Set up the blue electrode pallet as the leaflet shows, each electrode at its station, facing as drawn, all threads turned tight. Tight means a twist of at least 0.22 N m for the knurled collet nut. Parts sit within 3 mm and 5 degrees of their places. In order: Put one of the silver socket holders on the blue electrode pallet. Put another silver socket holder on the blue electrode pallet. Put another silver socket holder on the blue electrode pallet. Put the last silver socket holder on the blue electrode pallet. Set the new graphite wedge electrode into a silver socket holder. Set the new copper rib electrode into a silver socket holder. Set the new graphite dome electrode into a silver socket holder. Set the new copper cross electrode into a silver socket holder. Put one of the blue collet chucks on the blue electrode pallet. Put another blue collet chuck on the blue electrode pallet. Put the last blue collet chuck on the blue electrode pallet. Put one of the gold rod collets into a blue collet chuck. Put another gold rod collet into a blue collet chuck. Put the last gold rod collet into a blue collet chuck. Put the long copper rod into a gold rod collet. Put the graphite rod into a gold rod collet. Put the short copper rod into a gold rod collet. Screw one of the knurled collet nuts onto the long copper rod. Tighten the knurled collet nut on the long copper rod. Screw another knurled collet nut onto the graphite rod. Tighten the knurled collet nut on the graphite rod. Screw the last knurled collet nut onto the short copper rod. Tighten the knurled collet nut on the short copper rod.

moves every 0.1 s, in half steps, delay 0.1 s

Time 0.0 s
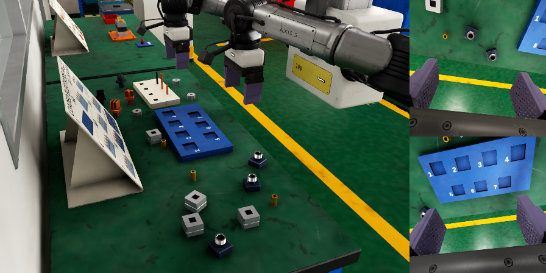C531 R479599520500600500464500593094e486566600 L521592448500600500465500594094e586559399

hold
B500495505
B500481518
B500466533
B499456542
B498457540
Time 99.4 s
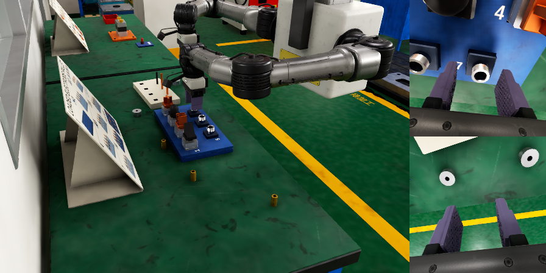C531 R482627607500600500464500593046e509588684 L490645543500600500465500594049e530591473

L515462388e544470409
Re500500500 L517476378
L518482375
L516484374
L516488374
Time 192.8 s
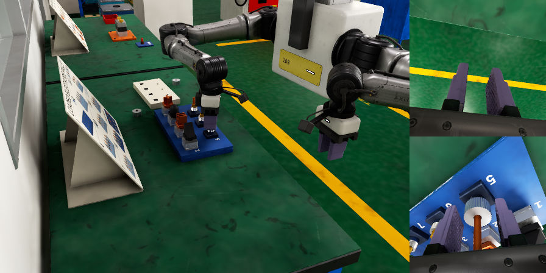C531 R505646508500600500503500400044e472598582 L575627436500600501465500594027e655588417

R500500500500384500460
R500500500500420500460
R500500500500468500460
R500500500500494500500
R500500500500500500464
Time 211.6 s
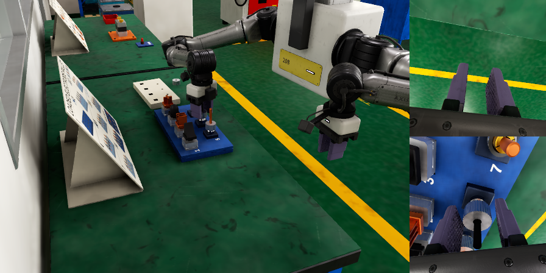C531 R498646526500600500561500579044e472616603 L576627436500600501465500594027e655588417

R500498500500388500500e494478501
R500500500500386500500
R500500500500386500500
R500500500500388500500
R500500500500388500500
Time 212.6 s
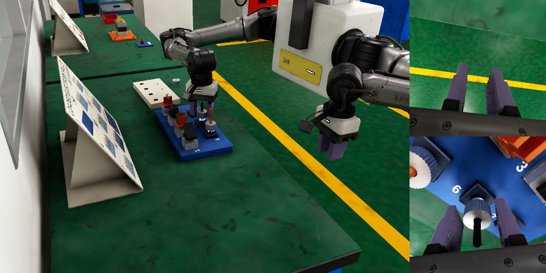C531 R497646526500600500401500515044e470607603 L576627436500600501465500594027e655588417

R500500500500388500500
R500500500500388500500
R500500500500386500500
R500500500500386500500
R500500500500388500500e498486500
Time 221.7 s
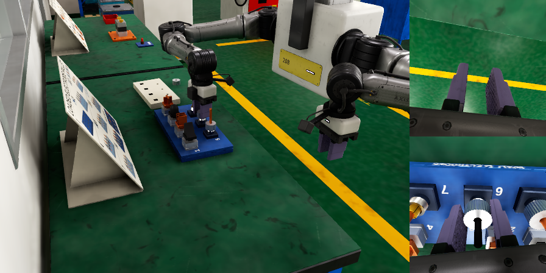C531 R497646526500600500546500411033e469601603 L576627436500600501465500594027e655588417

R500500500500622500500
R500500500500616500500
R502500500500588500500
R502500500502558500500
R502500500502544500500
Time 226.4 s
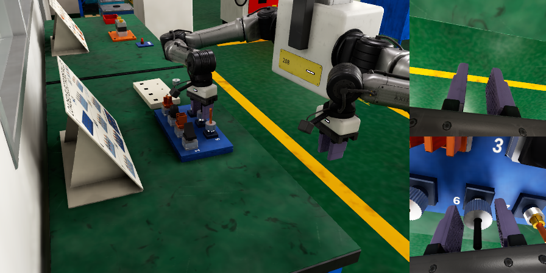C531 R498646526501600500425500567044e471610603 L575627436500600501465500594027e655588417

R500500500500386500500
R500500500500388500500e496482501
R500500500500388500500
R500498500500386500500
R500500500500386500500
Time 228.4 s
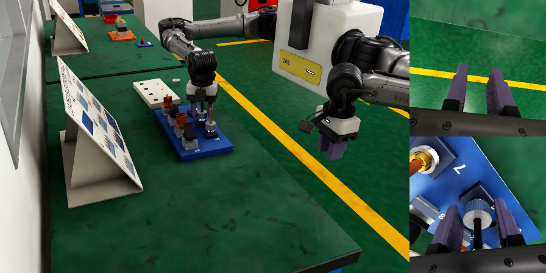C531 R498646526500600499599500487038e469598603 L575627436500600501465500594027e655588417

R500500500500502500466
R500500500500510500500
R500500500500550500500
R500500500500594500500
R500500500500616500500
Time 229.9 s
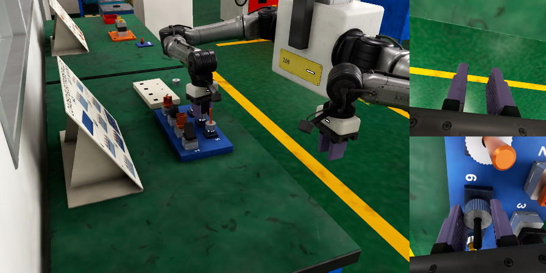C531 R497646526499600500414500449033e470605603 L575627436500600501465500594027e655588417

R502500500500622498500
R502500500500622498500
R502500500500622500500
R502500500500620500500
R502500500500620498500
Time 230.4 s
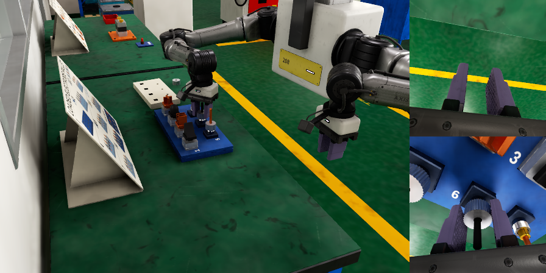C531 R497646526500600501417499555033e470609603 L575627436500600501465500594027e655588417

R502500500500622498500e502512502
R502500500500622498500
R502500500500622500500
R500500500500620500500
R500500500500620500500
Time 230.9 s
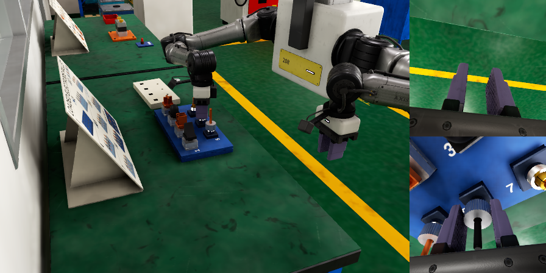C531 R498646526500600500513500599033e471613603 L575627436500600501465500594027e655588417

R500500500500614500500e504514499
R500500500500572500500
R500500500500528500500
hold
R502500500500500500500
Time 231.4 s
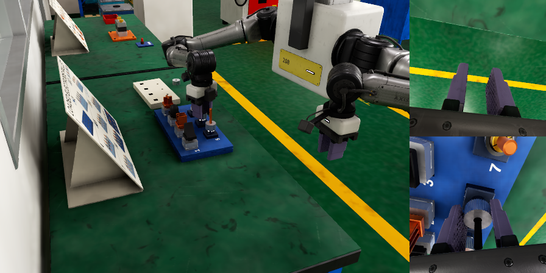C531 R497647526501600500571500570033e472616603 L575627436500600501465500594027e655588417

R502500500500498500511
hold
R500500500500500500500
hold
hold
hold
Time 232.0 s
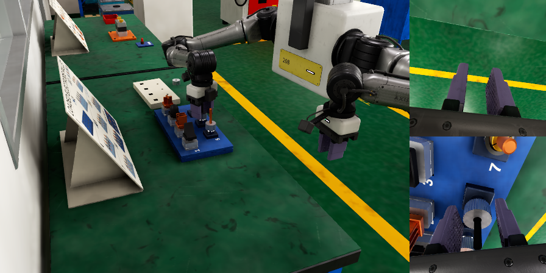C531 R498647526500600500571500571044e472616602 L576627436500600501465500594027e655588417

R500500500500492500500
R500500500500450500500
R500500500500406500500
R500500500500384500500
R500500500500380500500e494478501
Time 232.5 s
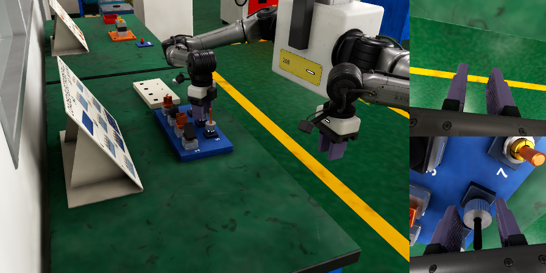C531 R498647526500600500542500591044e472615603 L576627436500600501465500594027e655588417

R500500500500378500500
R500500500500378498500
R500500500500380498500
R500500500500380500500
R500500500500378500500
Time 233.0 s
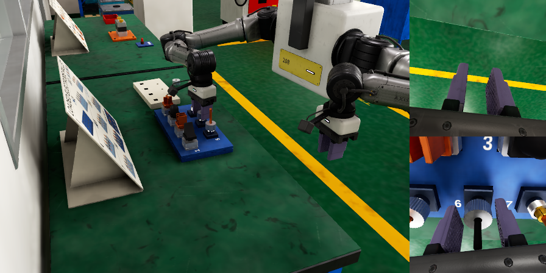C531 R498647526501600500437500578044e471610603 L575627436500600501465500594027e655588417

R500500500500378500500e496480499
R500500500500378500500
R500498500500380500500
R500500500500380500500
R500500500500380500500
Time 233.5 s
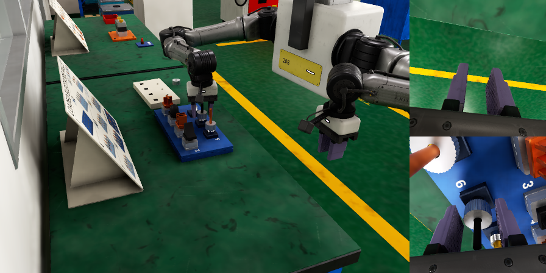C531 R498647526500600501403500477044e470606603 L575627436500600501465500594027e655588417

R500500500500378500500
R500500500500378500500e497482503
R500500500500378500500
R500498500500380500500
R500500500500380498500
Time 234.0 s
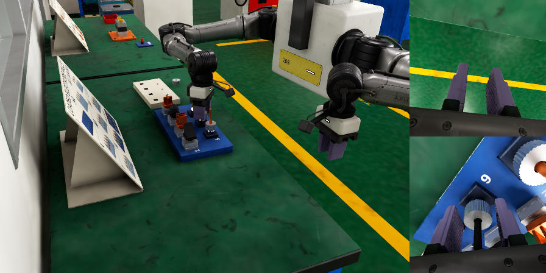C531 R498647526499600501478500402044e469602603 L575627436500600501465500594027e655588417

R500500500500378498500
R500500500500378500500
R500500500498378500500
R500500500500380500500e498484500
R500500500500388500460
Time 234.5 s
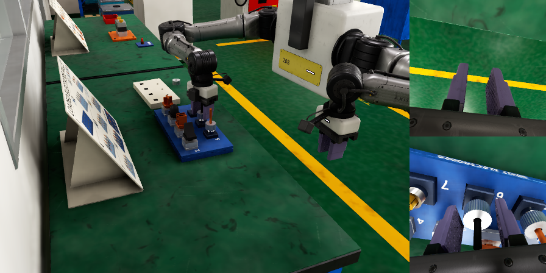C531 R498647526500600500578500437044e469600603 L575627436500600501465500594027e655588417

R500498498500428500460
R500500500500472500460
R500500500500496500460
hold
hold
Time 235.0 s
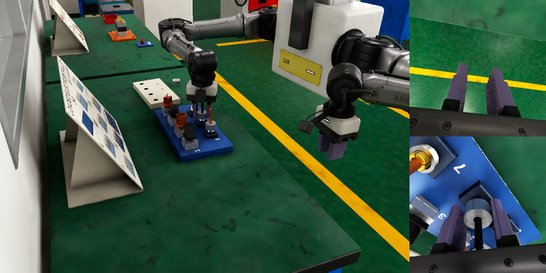C531 R498646526500600500599500487034e469598603 L575627436500600501465500594027e655588417

R500500500500508500500
R500500500500548500500
R500500500500592500500
R500500500500614500500
R500500500500616500500
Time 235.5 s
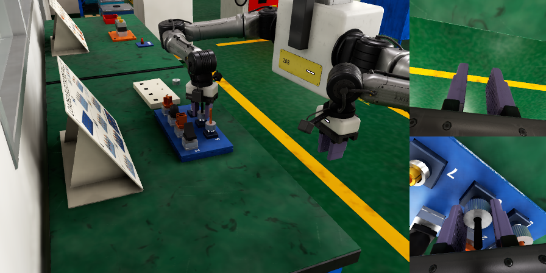C531 R497646526500600500589500454033e469600603 L575627436500600501465500594027e655588417

R500500500500618500500e500502500
R500500500500618500500
R502500500500618500500
R502500500500618500500
R502500500502616500500
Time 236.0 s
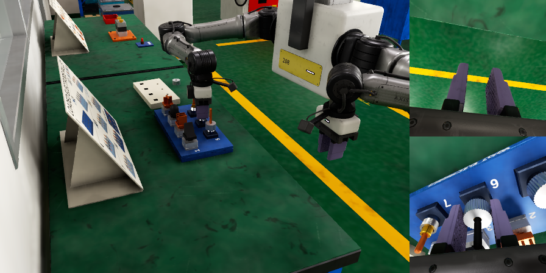C531 R497647526500600500501500400033e469602603 L575627436500600501465500594027e655588417

R502502500502618500500
R502502500500618500500
R502502500500618500500
R502502500500618500500e502506498
R502502500500618500500
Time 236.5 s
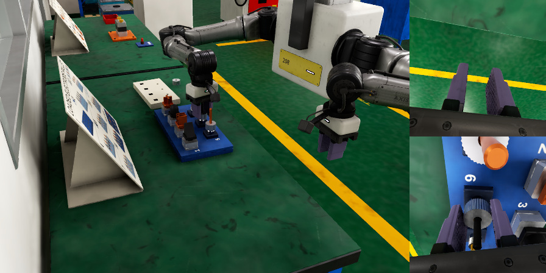C531 R497647526500600500412500452033e470606603 L575627436500600501465500594027e655588417

R500502500500618498500
R500502498500616498500
R500502498500618500500
R500502498500618500500
R500502498500618500500
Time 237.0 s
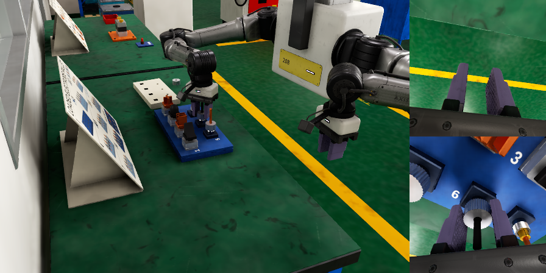C531 R498647526500600500416500555033e470609603 L576627436500600501465500594027e655588417

R500502498500616500500
R500502500500618500500e502512502
R500502500500614500500
R500500500500592500500
R500500500500568500500
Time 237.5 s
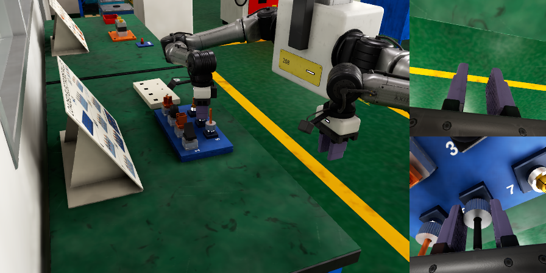C531 R498647526500600500508500600033e471613603 L576627436500600501465500594027e655588417

R500500500500558500500
R500500500500556500500
R500500500500556500500
R500500500500552500500
R500502500500534500500
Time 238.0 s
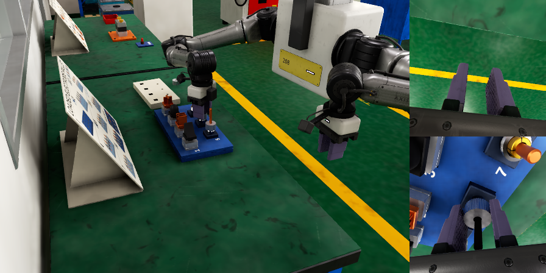C531 R498647526501600500559500581032e472616602 L575627436500600501465500594027e655588417

hold
hold
R500502500500518500500
R500502500500530500500
R500502500500524500500
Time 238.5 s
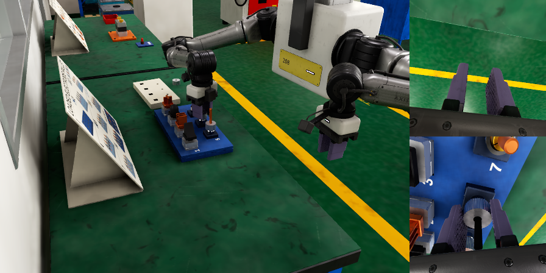C531 R498647526500600500572500569033e472617602 L575627436500600501465500594027e655588417

hold
hold
R500500500500502500512
Re498492500
hold
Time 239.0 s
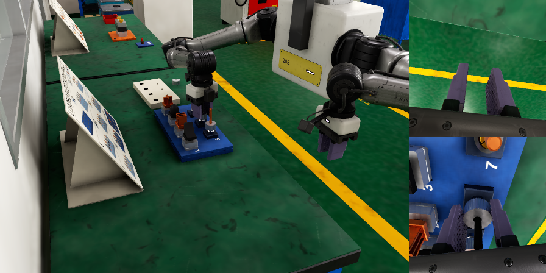C531 R498647526500600499578500562033e473617602 L575627436500600501465500594027e655588417

hold
R500500500500502500500
hold
R500498500
R500488500
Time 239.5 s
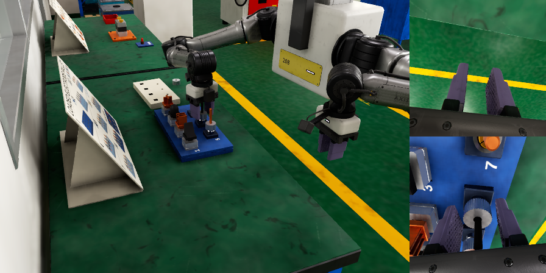C531 R498647526500600499579500561046e472616602 L576627436500600501465500594027e655588417

R500476500
R500466500e491466498
R498460502500500500508e488450501
R496450509500496500500e487442507
R493448524500488500500e489436523
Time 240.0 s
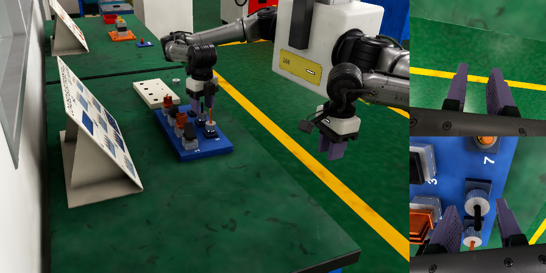C531 R498640526500600499579500561046e471610602 L576627436500600500465500594027e655588417

R483466563500470500500e494452567
R471492602500452500500e504480614
R467508624502442500500e515494636
R468512626502440500500
R465514624500438500500
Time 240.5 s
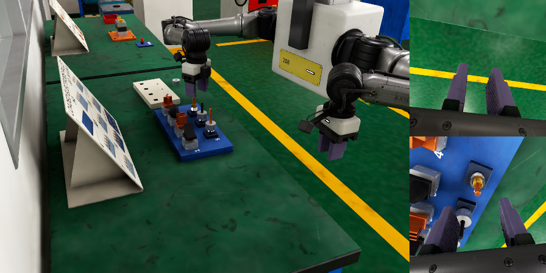C531 R492634545500600500556500583054e471600623 L575627436500600501465499594027e655588417

R465516624500438500500
R466516626502438500500
R466516626502438500500
R465516624500438500500
R467516624500438500500
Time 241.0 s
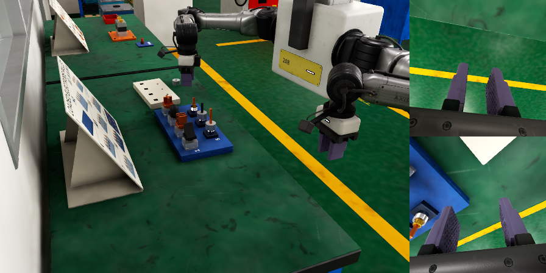C531 R483638579500600500503500600054e486598660 L576627436500600501465499594027e655588417

R465516624500438500500
R465516624502438500500
R465516622502440502500
R468518617500442502500
R473520602500448500500
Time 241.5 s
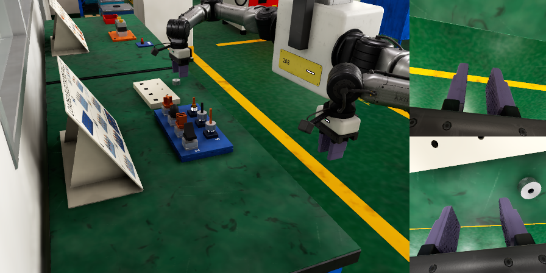C531 R474642612501600500449500586054e510590684 L576627436500600501465499594027e655588417

R477520583500458500500
R484520548500474502500
R492518522500488502500
R499512506
R500504502500498500500
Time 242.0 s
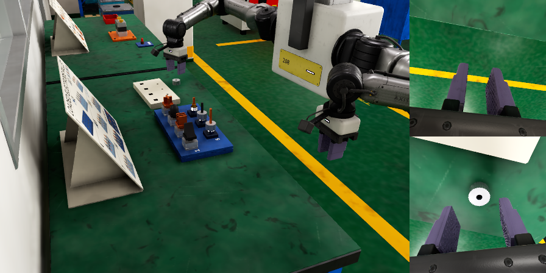C531 R469647630500600500425500566054e521586691 L576627436500600501465500594027e655588417

hold
hold
R500512498
R500526498
R500542498
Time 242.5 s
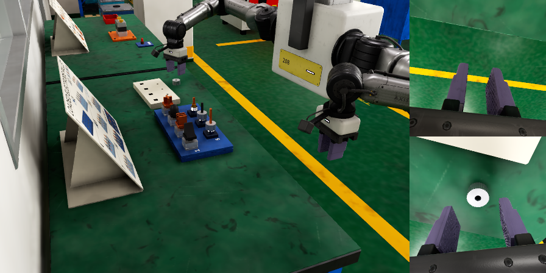C531 R469649630500600500424500565054e521586691 L575627436500600501465500594027e655588417

R500550500
R500542500
R500526500500500500460
R498512500500500500460
R498504500500500500460
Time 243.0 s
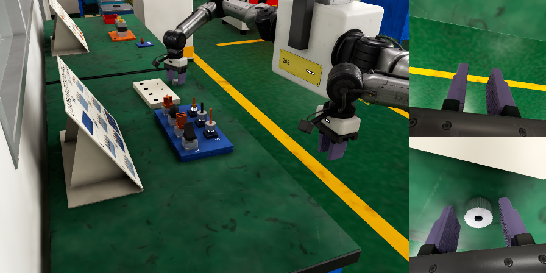C531 R469659630500600500424500565054e519587690 L576627436500600501465500594027e655588417

R500500500
hold
R500500500500500500460
R500500500500500500463
hold
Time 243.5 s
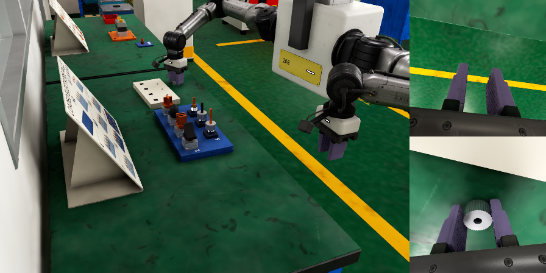C531 R468659630500600500424500565033e518587689 L576627436500600501465500594027e655588417

R500498500
R500486500
R500474498
R502460491500494500500
R504454483500482500500
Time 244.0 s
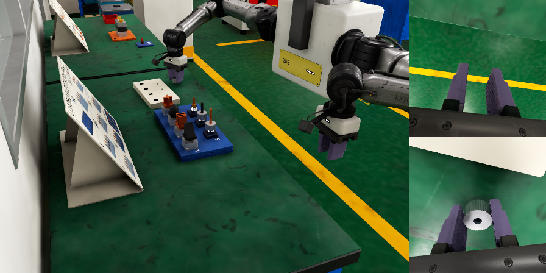C531 R469656630500600500424500565033e519587690 L576627436500600501465500594027e655588417

R508458463500464500500
R512468444500448500500
R515474435500438500500
R516476433500436500500
R516478433500436500500
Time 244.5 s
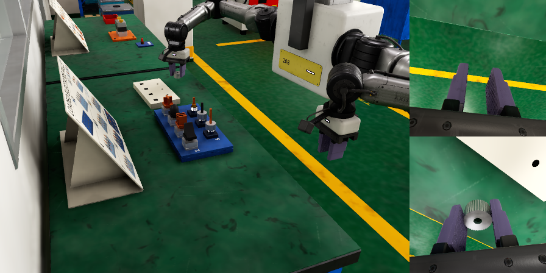C531 R472646617500600500404500528033e515589687 L576627436500600500465500594027e655588417

R516478433500436500500
R516478433500436500500
R518478433500436500500e448514460
R516480433500436498500
R516478433500436498500
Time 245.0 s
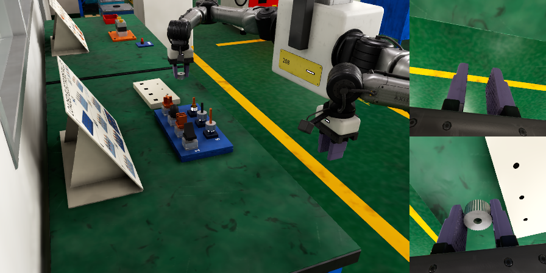C531 R476640600500600500405500469033e502594679 L576627436500600500465500594027e655588417

R516480433500436500500
R516480433500436500500
R516480433500436500500
R516480433500438500500
R518478431500438500500
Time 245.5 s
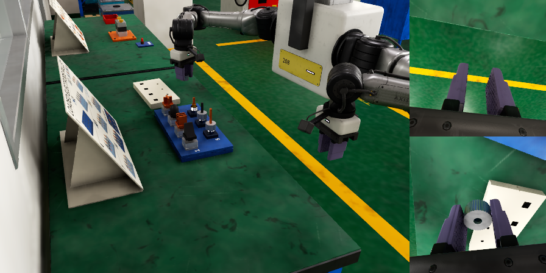C531 R481635582500600501439500421033e489597664 L576627436500600500465500594027e655588417

R516478433500436498500e457498432
R516480433498436498500
R516480433498436500500
R518480433500436500500
R516480433500436500500
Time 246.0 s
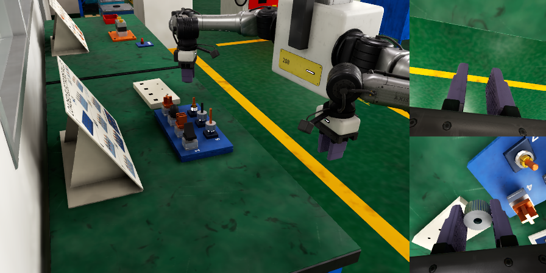C531 R485629564500600500494500400033e477598646 L575627436500600501465500594027e655588417

R516484433500438500500
R517486435500440500500
R516494441500446500500
R512504452498458500500e488488455
R507516474498474500500e495484478
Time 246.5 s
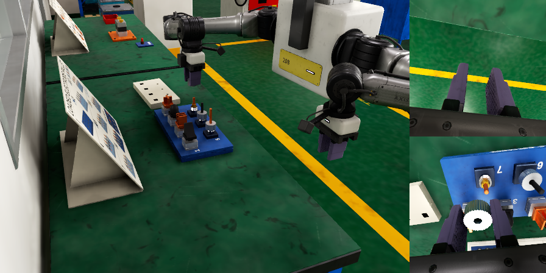C531 R490626547500600501546501411033e471598625 L575627436500600500465500594027e655588417

R501522494500488500500e499490496
R500516500e499498506
hold
R500498500
hold
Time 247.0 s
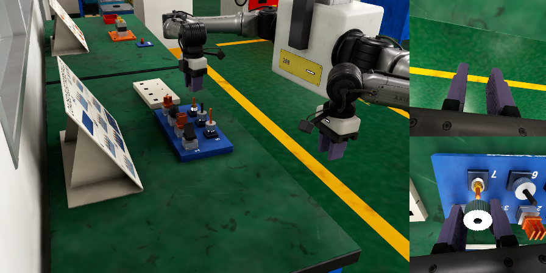C531 R490630545500600500554500416033e470596623 L576627436500600501465500594027e655588417

hold
R500506500
R500514500
R500524500
R502532500
R502536500
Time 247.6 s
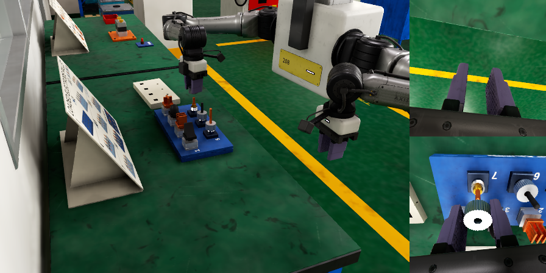C531 R490633545500600500554500416033e470597623 L575627436500600501465500594027e655588417

R500536500
R498536500
R500534502
R500528502
R500520500
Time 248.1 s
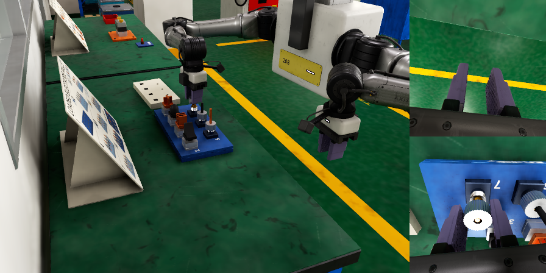C531 R490642545500600500554500416033e471603624 L575627436500600501465500594027e655588417

R500512500
R500508500
R500504500
hold
hold
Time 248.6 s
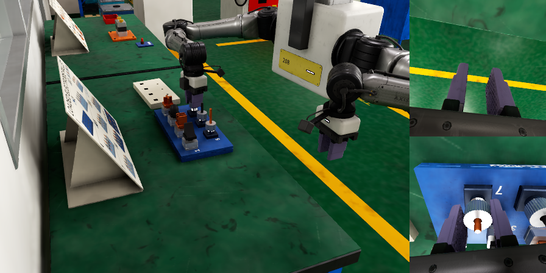C531 R490645545500600500554500416033e471604624 L575627436500600501465500594027e655588417

R500502500500546500500
R500504500500592500500
R500504500500612500500
R500504500500614500500e502508500
R500504500500614500500
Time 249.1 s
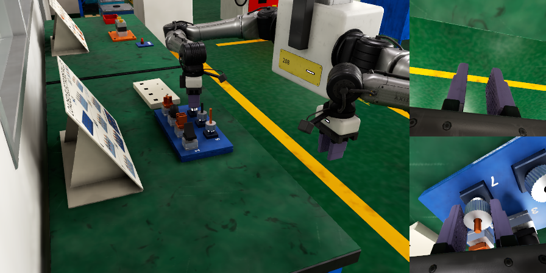C531 R490646545500600500493500400033e472606624 L575627436500600501465500594027e655588417

R500504500500612500500
R500504500500614500500
R500504500500614500500
R500504500500614500500e502506498
R500504500500614498500
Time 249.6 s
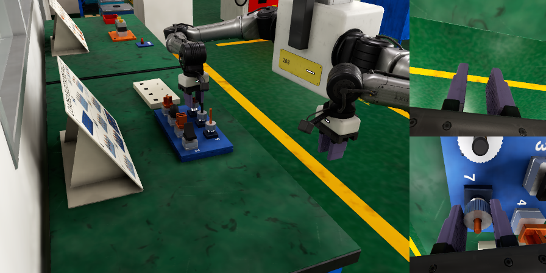C531 R490646545500600500411500454033e472609624 L575627436500600501465500594027e655588417

R500504502500614498500
R500502502500612500500
R500502500502612500500
R500502500502614500500
R500502500500614500500
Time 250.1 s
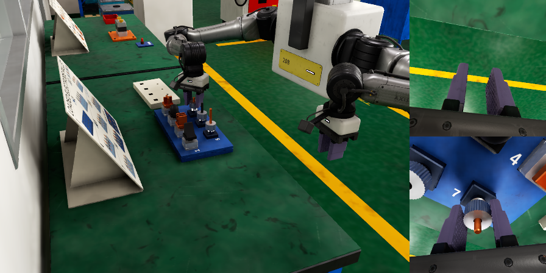C531 R490646545500600500415500553033e473611624 L576627436500600501465500594027e655588417

R500502500500614500500e502508502
R500502500500614500500
R500502500500612500500
R502502500500612500500
R502502500500612500500e498492498
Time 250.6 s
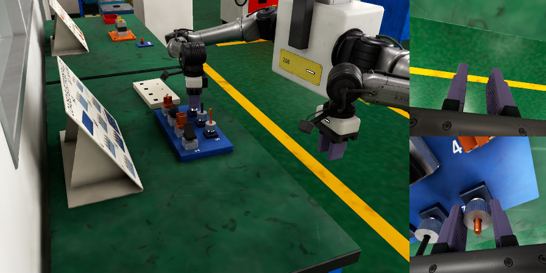C531 R490646545500600500503500600033e473614624 L575627436500600501465500594027e655588417

R500502500500612500500e496486501
R500502500500606500500
R500502500500568500500
hold
R500502500500504500500
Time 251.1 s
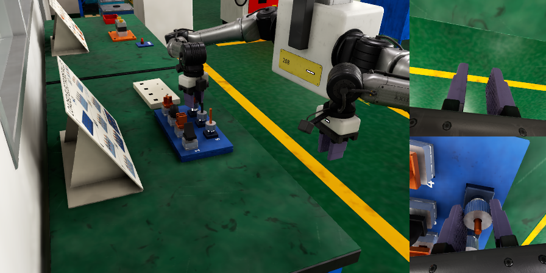C531 R490646545500600500574500567033e473614624 L576627436500600501465500594027e655588417

hold
hold
R500502500500498500511
hold
hold
R500502500
